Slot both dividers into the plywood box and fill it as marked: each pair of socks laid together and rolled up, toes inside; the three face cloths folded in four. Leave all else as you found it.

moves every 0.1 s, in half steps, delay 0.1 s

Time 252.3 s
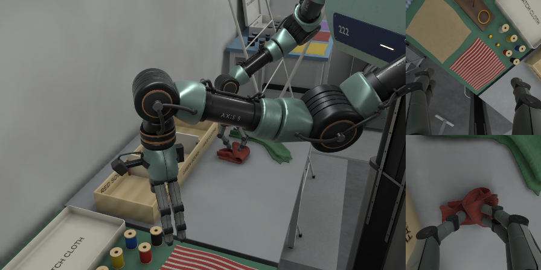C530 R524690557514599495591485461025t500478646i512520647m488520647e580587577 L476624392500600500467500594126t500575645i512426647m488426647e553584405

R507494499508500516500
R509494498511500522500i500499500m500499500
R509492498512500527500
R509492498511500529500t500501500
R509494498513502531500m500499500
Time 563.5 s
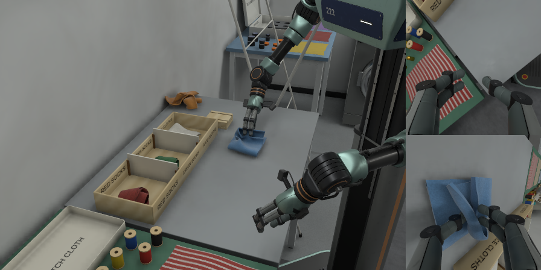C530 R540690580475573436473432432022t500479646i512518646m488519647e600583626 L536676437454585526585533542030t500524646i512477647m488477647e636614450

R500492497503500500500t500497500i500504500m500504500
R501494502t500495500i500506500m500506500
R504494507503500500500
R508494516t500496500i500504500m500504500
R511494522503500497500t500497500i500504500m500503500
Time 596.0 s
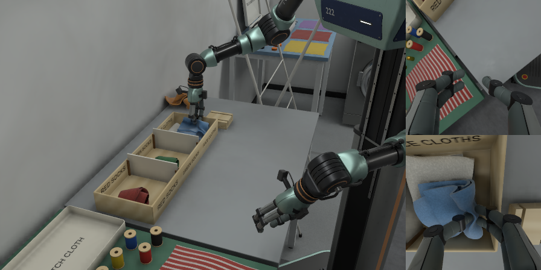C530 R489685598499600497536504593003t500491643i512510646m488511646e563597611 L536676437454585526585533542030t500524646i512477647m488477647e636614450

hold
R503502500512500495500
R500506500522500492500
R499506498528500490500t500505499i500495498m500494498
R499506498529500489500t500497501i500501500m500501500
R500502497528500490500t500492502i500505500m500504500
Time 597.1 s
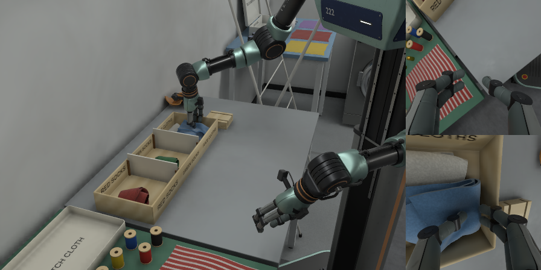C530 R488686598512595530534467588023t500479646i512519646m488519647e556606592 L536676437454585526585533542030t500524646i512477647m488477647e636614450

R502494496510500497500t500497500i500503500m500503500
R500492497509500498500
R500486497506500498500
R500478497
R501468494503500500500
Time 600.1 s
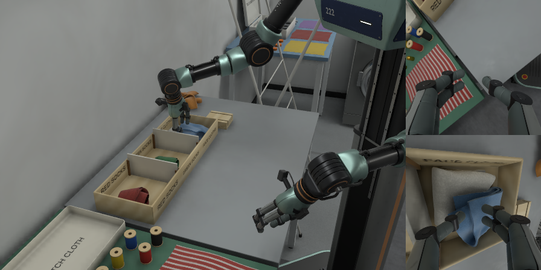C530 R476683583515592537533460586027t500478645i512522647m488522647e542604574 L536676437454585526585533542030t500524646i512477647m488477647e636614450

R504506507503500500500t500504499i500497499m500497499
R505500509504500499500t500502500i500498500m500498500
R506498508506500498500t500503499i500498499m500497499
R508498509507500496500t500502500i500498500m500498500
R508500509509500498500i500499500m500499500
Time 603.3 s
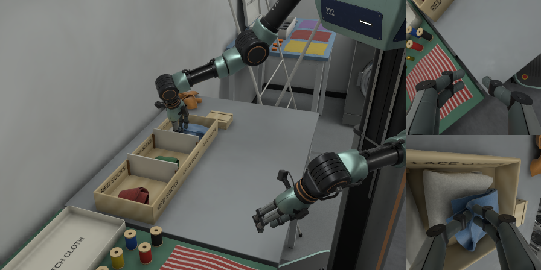C530 R475685584517589542534455582000t500490647i512506648m488506649e538602571 L536676437454585526585533542030t500524646i512477647m488477647e636614450

R492494491487504506500
R494494492488504505500
R494494492491504505500
R498496494493504504500
R500498497494502502500
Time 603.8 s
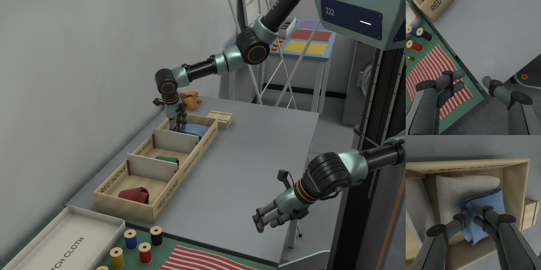C530 R473684582514594531540466585000t500490647i512506648m488506648e539602574 L536676437454585526585533542030t500524646i512477647m488477647e636614450

hold
R502498499
hold
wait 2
R501500502498500501500
R503500503497500503500t500517492
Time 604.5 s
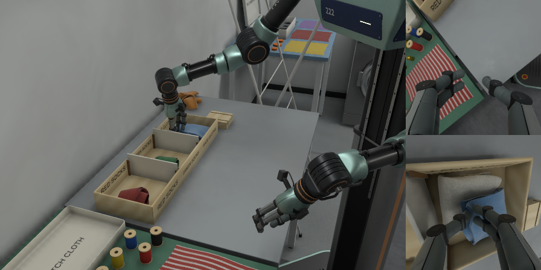C530 R472684582514595529540468586000t500490647i512506648m488506648e539602575 L536676437454585526585533542030t500524646i512477647m488477647e636614450

R504502505497500503500t500513494i500492496m500490495
R504502505494500502500t500506497i500498498m500497497
Rt500497498i500506499m500506498
R503498503497500503500t500500499i500502499m500502499
R504496502t500493499i500509499m500509499
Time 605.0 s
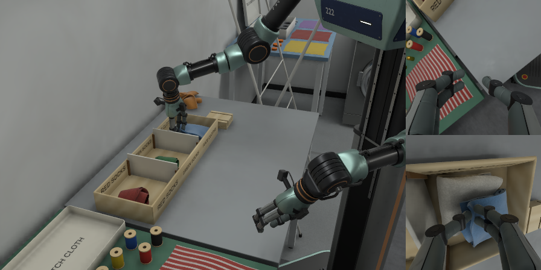C530 R473685582512596526541471587003t500489646i512509647m488509647e540603577 L536676437454585526585533542030t500524646i512477647m488477647e636614450

R505496503498500501500t500496500i500505500m500505500
R505496503497500500500t500493500i500507500m500508500
R503496503496500501500t500496500m500504500
R502494499493500504500t500495500i500505500m500505500
R502494496491500505500i500504500
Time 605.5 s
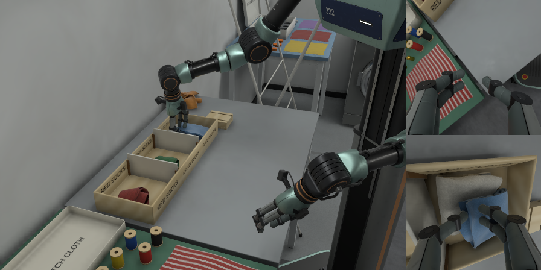C530 R473684583510597522541476588020t500481645i512518647m488518647e542603580 L536676437454585526585533542030t500524646i512477647m488477647e636614450

R502492496490500503500t500497500m500503500
R499488493490500503500t500497500i500504500m500504500
R500478490491498505500i500503500m500503500
R500468490492494506500t500496500i500504500m500504500
R500456490492490506500
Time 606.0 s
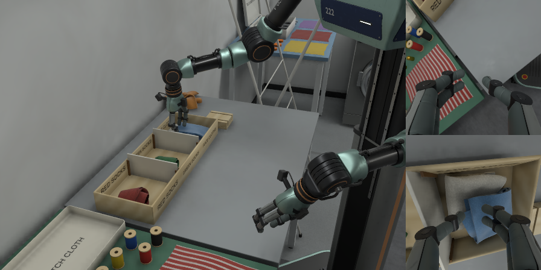C530 R472680580506599514540485590029t500476645i512523647m488523647e546604585 L536676437454585526585533542030t500524646i512477647m488477647e636614450

R501450489495488507500
R501454489497488505500i500501500
R501468492497492503500
R500482497498496501500
hold
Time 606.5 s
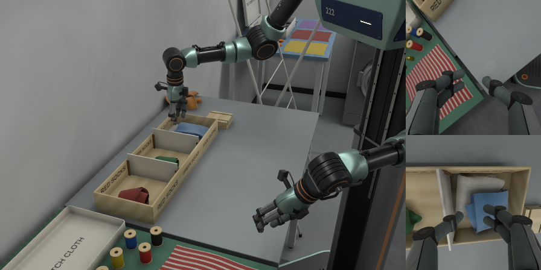C530 R472670578500599511533490594033t500474645i512525647m488525647e549604590 L536676437454585526585533542030t500524646i512477647m488477647e636614450

R503498500
hold
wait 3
R502498499500498500500
R500496497500494500500
R502496496500492503500t500499500i500501500m500501500
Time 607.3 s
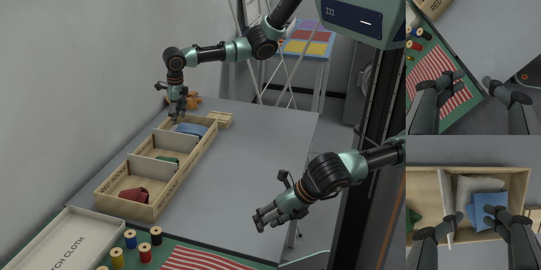C530 R472670578501599511531489595033t500474645i512525647m488525647e549604590 L536676437454585526585533542030t500524646i512477647m488477647e636614450

R502496496500492503500
R503496497500490503500
R501496494500486503500
R501496494500484503500m500501500
R502496493498484501500
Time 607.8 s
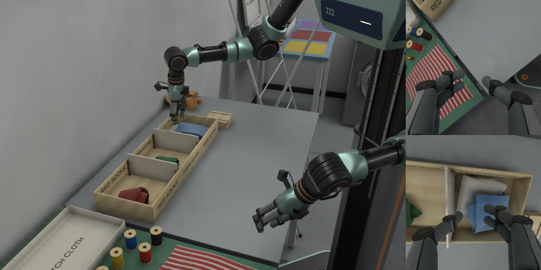C530 R471670577497599511520490597035t500473645i512526647m488526647e550604590 L536676437454585526585533542030t500524646i512477647m488477647e636614450

R502496493501482502500t500499500i500501500
R502494493501480502500
R501494492500478503500t500499500i500501500m500501500
R501494492501476504500
R501494492501474504500t500499500i500501500m500501500
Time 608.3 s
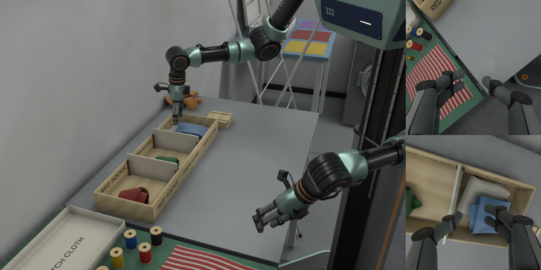C530 R471669575493599510501490599037t500472645i512526647m488527647e552605590 L536676437454585526585533542030t500524646i512477647m488477647e636614450

R500494490501474504500m500501500
R500494490501472504500t500499500i500502500m500501500
R501494489503470503500t500499500m500501500
R501494489504470505500t500498500m500501500
R501494489502470506500t500499500m500501500
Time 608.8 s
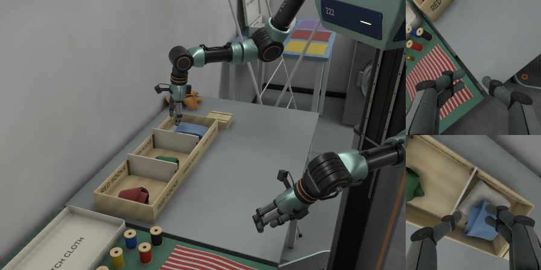C530 R470668572487599509475488596040t500471646i512528647m488528647e554606590 L536676437454585526585533542030t500524646i512477647m488477647e636614450

R501494489502468506500t500499500i500501500m500502500
R501494489504466505500t500499500
R500494487505466506500i500502500
R500494487507468505500t500499500i500501500
R500492487507466505500t500498500i500502500m500501500
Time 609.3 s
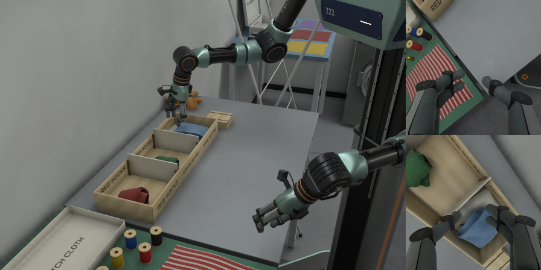C530 R470667569479598508448482583043t500470646i512530647m488530647e557607590 L536676437454585526585533542030t500524646i512477647m488477647e636614450

R500492487508466506500
R501494489508466506500m500502500
R500494487507466505500t500499500
R500494487508466506500t500499500i500501500m500502500
R500494487509464508500t500499500
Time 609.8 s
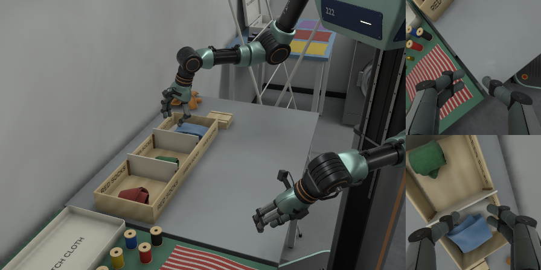C530 R469666565471596507425473560047t500468646i512531647m488531647e560608589 L536676437454585526585533542030t500524646i512477647m488477647e636614450

R501492489508466506500t500498500i500502500
R500492487509466505500m500501500
R500494487511468507500i500502500m500502500
R500494487511468507500t500499500
R500494487511468507500t500499500
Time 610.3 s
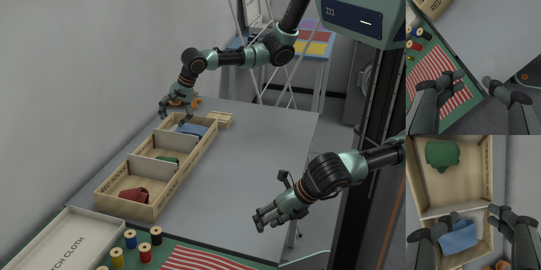C530 R468664562464593505412464531050t500466645i512533647m488533647e564610588 L536676437454585526585533542030t500524646i512477647m488477647e636614450

R501494489514468507500t500499500i500501500
R501494489514468507500t500498500i500502500m500501500
R500494487511468507500
R500494487511470507500m500502500
R501494489512472505500
